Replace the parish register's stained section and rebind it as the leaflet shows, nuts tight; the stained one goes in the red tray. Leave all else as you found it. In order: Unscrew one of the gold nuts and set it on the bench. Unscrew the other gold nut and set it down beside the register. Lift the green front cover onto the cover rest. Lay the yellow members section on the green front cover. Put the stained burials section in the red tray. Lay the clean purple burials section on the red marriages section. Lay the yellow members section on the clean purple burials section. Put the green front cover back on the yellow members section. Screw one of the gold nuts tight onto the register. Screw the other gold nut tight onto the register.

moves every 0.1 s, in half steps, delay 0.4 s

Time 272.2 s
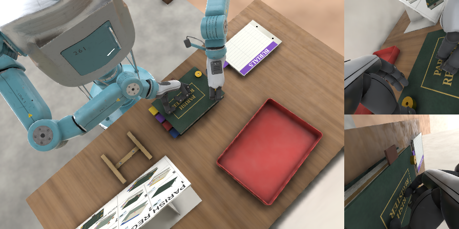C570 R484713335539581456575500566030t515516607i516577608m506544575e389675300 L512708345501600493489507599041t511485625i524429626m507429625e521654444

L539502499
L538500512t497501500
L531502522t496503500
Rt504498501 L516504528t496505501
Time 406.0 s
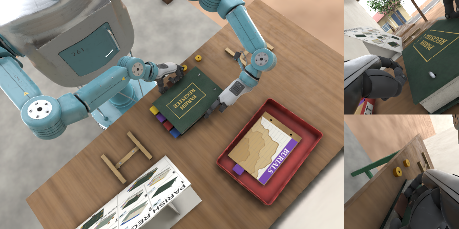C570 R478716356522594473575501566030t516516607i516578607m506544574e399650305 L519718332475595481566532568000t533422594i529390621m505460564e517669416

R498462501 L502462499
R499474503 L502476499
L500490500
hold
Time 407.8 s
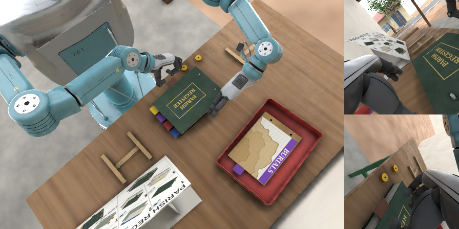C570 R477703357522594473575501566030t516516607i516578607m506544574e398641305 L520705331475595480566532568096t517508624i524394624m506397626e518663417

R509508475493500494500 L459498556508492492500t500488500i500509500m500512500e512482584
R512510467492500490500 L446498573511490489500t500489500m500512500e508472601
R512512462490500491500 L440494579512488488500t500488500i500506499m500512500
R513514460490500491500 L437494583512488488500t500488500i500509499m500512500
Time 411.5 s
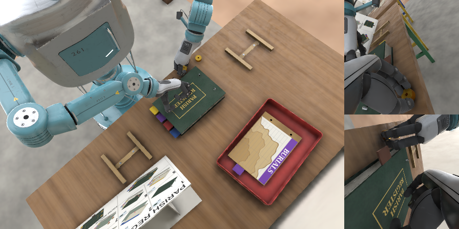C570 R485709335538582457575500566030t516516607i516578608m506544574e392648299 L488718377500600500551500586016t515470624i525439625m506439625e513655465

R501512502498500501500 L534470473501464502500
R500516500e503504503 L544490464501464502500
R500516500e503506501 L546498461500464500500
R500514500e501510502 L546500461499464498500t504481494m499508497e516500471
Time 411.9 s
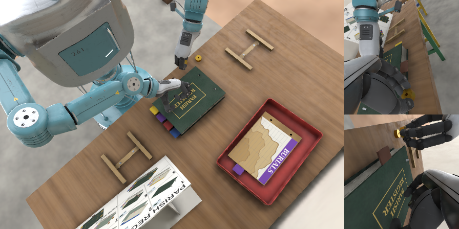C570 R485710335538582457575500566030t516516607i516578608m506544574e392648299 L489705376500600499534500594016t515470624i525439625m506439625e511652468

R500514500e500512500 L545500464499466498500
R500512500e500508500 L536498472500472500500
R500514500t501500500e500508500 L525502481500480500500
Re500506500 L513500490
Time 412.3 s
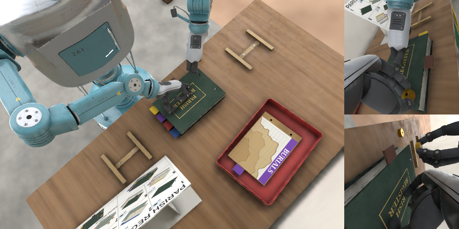C570 R485713335537582457575500566030t516516607i516578608m506544574e393649300 L498703368499600500508500600016t515470624i525439625m506439625e513653464

L505500496
Rt502500500
hold
Ri500500501 L498502501
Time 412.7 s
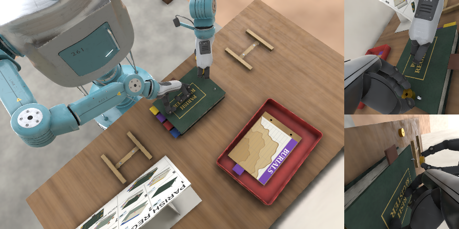C570 R485713335538582457575500566030t515516607i516578607m506544574e393651300 L505703363500600500489500599015t516470624i525439625m506440625e516653459

Rt503499500 L493508503
L487514505
L489514505
L493514503
hold
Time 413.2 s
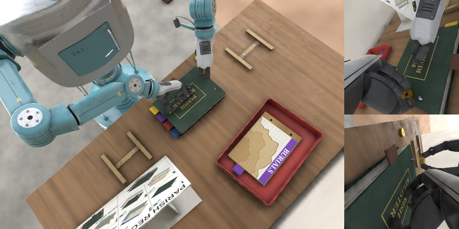C570 R485713335538582457575500566030t515516607i516578607m506544574e393651300 L505703363500600500489500599015t516470624i525439625m506440625e516653459

Rt504499500
hold
hold
Ri500500501
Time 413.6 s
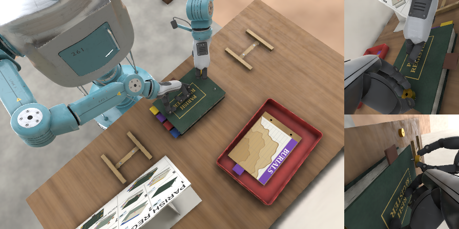C570 R485713335538582457575500566030t515516607i516578607m506544574e393650300 L502706364500600500489500599015t516470624i525439625m506440625e516653459

hold
L502502499
hold
hold
Rt505499500
Ri500501502 Lt502481494i497512496
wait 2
L502502499
L502506499
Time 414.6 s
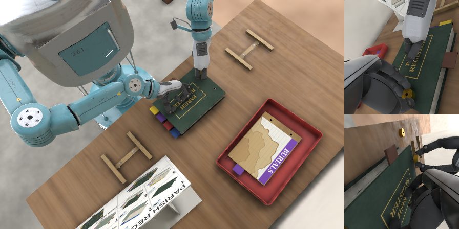C570 R485713335538582457575500566030t515516607i516578607m506544574e393650300 L502706364500600500490500599015t516470624i525439625m506440625e516653459

L502508499
L502508499
L502508499
hold
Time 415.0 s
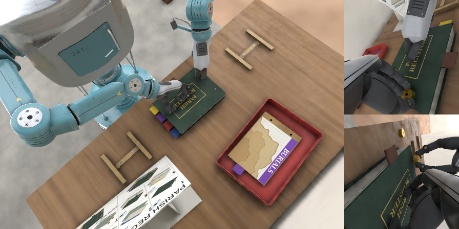C570 R485713335538582457575500566030t516516607i516577608m506544574e393650300 L502706364500600500490500599015t516470624i524439626m505440625e516653459

Ri500502501
hold
hold
L501502497t500490497i499506498m500503498
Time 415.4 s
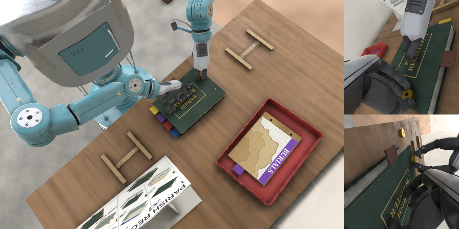C570 R485713335538582457575500566030t516516607i516577608m506544574e393650300 L502708364500600500490500599015t516470624i524439626m505440625e516654459

L500502496t500501500i500501500m500501500
L501498493493500499500i500499500m500499500
L504496490487500499500t500501500i500498500m500498500
L517496484489500500500t500500499i500497500m500497500
L531498476t500499499i500496500m500496500
L531500470t499501499i500491500m500491501
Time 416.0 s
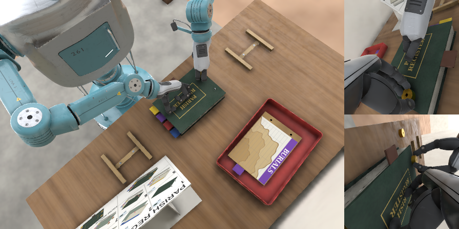C570 R485713335538582457575500566030t516516607i516578608m506544574e393650300 L502708364500600499489501599018t515472624i524439626m505440625e516654459

L519500468i500493500
L498500470m501494501
L485500474m501497500
Ri500502500 L471500484
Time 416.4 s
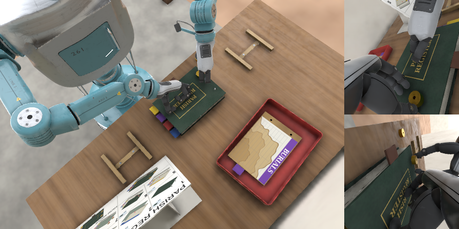C570 R485713335538582457575500566030t516516607i516578608m506544574e393650300 L506707360500600494489506599029t515480625i524435625m505437625e516654459

L462502492t503500501
L460502504
Rt505498500i500502501 L466502517t508504502
L485502526t505506501
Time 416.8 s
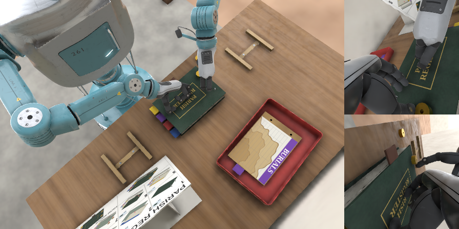C570 R485713335538582457575500566030t516516607i516578608m506544574e393650300 L505707354501600493490507599035t512479624i524429626m506429625e517655453

Ri500501501 L503502527
L519500525t499500500
L531500517t497498500
L539502505
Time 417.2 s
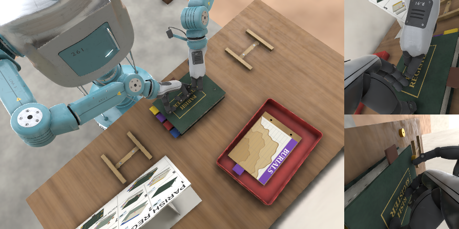C570 R485713335538582456575501566030t516516607i516578607m506544574e393650300 L498707356500600493490507599033t516477625i524429626m506429625e518656452

L543502495t493497499
L535502481
Ri500501501 L520500470t494491498
L500500470t499495499
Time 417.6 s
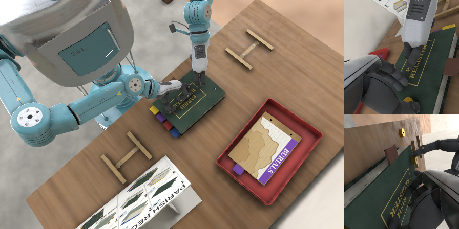C570 R485713335538582456575500566030t516516607i516578607m506544574e393650300 L502707361500600493489507599037t521481625i524429626m506429625e516655458

L485500474t501499500e509498470
L471502484t502501501
Rt504498500 L464500491t502502501
L461502506t504502501
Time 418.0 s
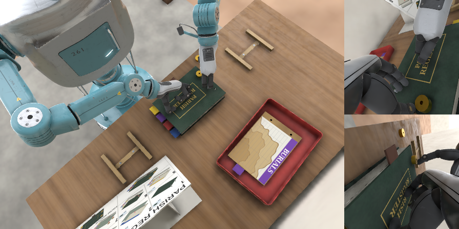C570 R485713335538582457575500566030t516516607i516578607m506544574e393650300 L507707357500600493489507599033t513477624i524429626m506429625e517655456

Ri500501501 L468502516t505505501
L487502525t504505501
L503504527t502505500
L519502525t500501500
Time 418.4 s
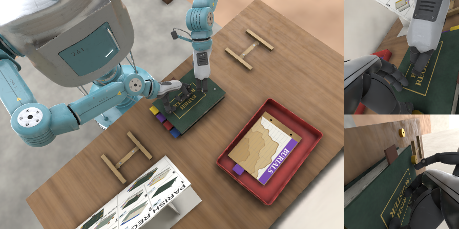C570 R485713335538582457575500566030t516516607i516578608m506544574e393650300 L501707354500600493490507599031t513474624i524429626m506429625e518655452

L531502517t498501500
L539500505t496500500
L545500494t493499500
L537500480t492495499
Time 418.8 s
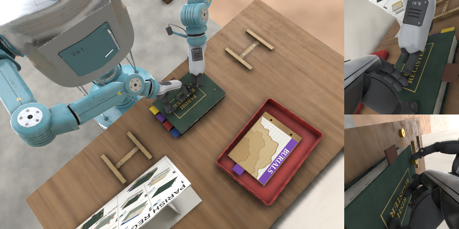C570 R485713335538582457575500566030t516516607i516578608m506544574e393650300 L499707359500600493489507599034t518478625i524429626m506429625e517655455

L521500472t494492499
Rt504498500 L498500470t499496499
L485500474t501498500
L473502481t502500500
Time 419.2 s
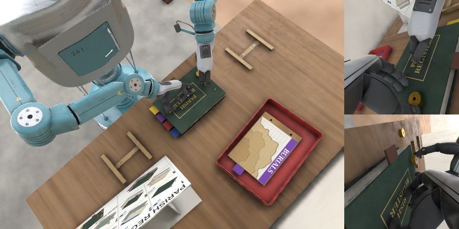C570 R485713335538582456575500566030t516516607i516578608m506544574e393650300 L506707360500600493489507599039t516483625i524429626m506429625e516654459

L464502491
L461502506t505501501
L468502516t506504501
L487502525t504505501
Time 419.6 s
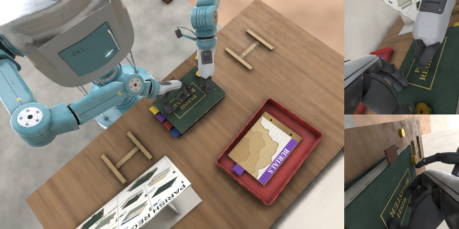C570 R485713335538582457575500566030t516516607i516578608m506544574e393650300 L505707354500600493489507599033t512477624i524429626m506429625e517655453

L503502527
L519502525t499501500
Ri500501500 L531502517
L542502506t495500500
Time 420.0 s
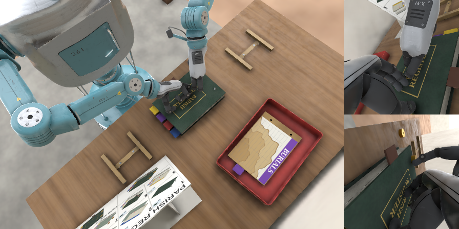C570 R485713335538582457575500566030t516516607i516578608m506544574e394650300 L498707356501600493490507599033t516476624i524429626m506429625e518656452

L545502494t492500500
Rt503498500 L537502480t490495499
L520500470t493492499
L500500470t499495499
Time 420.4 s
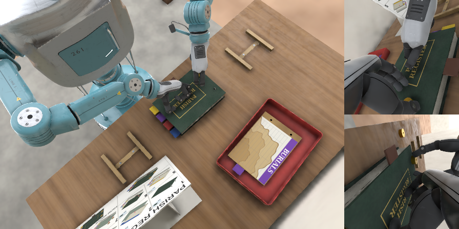C570 R485713335538582457575500566030t516516607i516578608m506544574e393650300 L501707361500600493489507599036t522480625i524429626m506429625e516655458

L485500474t502499500
L471500484t503500500
L464502491e505496485
L463502505t505502501
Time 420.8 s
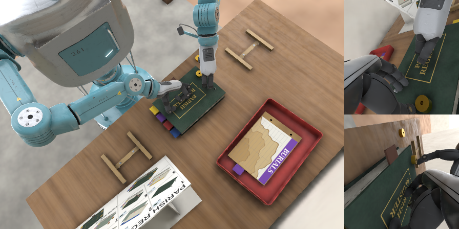C570 R485713335538582456575501566030t516516607i516578607m506544574e394650300 L507707357500600493489507599034t512478624i524429626m506429625e517655456

L468500516
Ri500500501 L485502526t503504501
L501504528
L520502526t500501500
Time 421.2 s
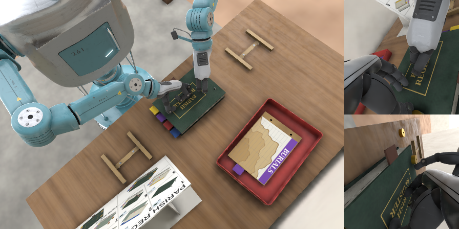C570 R485713335537582456575501566030t516516607i516578607m506544574e394650300 L501707354500600493490507599031t512475624i524429626m506429625e518656452

L531502522t498502500
L525500513t496501500
Lt493500499
Lt493498499
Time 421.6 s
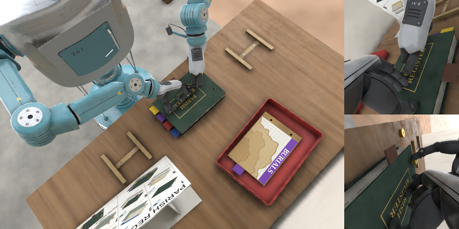C570 R485713335538582457575500566030t516516607i516578607m506544574e394650300 L499707359500600493489507599033t518477625i524429626m506429625e517655455

Lt494497499
Lt495496499
hold
L508500494t497495499
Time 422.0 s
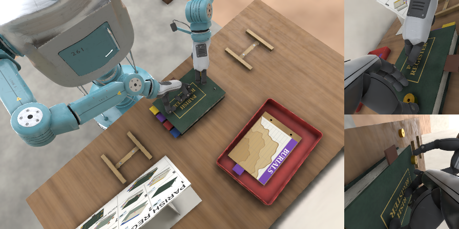C570 R485713335538582457575500566030t516516607i516578608m506544574e393650300 L502707362500600493489507599037t517481625i524429626m506429625e515654460

Rt503499500 L522502491499500498500
L534502483t499494499
L531500476t500493499
L516500471t502496500
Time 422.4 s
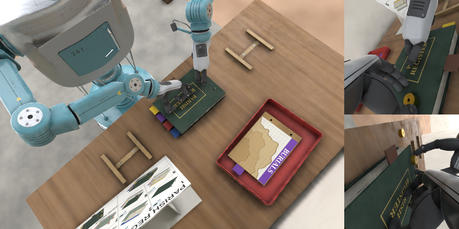C570 R485713335538582457575500566030t516516607i516578608m506544574e393650300 L502707362500600493489507599037t514481624i524429626m506429625e515654460

L498500470t502501501
L483500475t502503501
L471502484
L465502493
